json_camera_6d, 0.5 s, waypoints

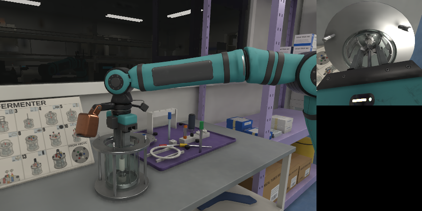R -122 142 723, -2 98 18, 70 14 -70, 35. Base. Camera 1212, 2 -98 -19
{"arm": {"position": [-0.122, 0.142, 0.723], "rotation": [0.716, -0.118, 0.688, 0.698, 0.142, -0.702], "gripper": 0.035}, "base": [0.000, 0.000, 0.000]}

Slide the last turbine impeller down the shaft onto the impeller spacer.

{"arm": {"position": [-0.121, 0.142, 0.723], "rotation": [0.716, -0.113, 0.689, 0.697, 0.148, -0.701], "gripper": 0.047}, "base": [0.000, 0.000, 0.000]}
